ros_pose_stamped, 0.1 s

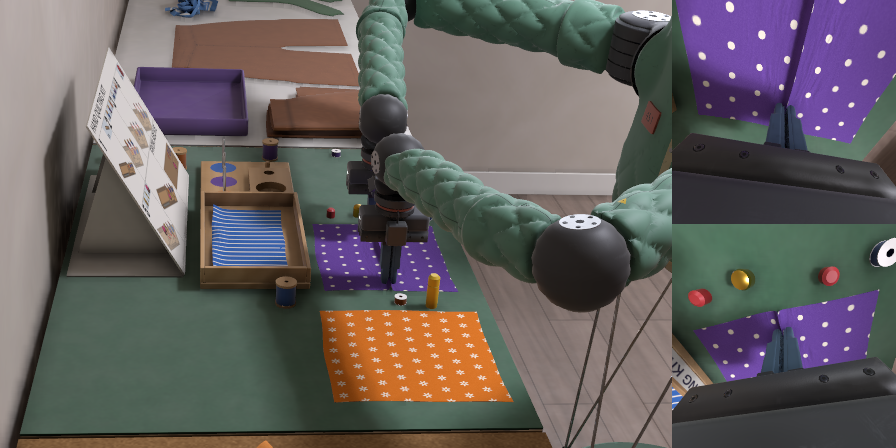R 607 -159 13, 0 0 -100, -99 12 0, 2. L 632 29 13, 0 0 -100, -99 12 0, 2. Camera 1134 1622 891, -22 -88 -43, -97 22 6
right_pose: {position: {x: 0.6073, y: -0.1592, z: 0.0133}, orientation: {x: 0.662, y: -0.750, z: -0.002, w: 0.001}}
right_gripper: {position: 0.0022}
left_pose: {position: {x: 0.6317, y: 0.0287, z: 0.0133}, orientation: {x: 0.662, y: -0.749, z: 0.001, w: 0.000}}
left_gripper: {position: 0.0022}

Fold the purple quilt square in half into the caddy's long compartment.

right_pose: {position: {x: 0.6080, y: -0.1593, z: 0.0194}, orientation: {x: 0.662, y: -0.749, z: -0.002, w: 0.001}}
right_gripper: {position: 0.0001}
left_pose: {position: {x: 0.6311, y: 0.0287, z: 0.0196}, orientation: {x: 0.663, y: -0.749, z: 0.000, w: 0.001}}
left_gripper: {position: 0.0000}
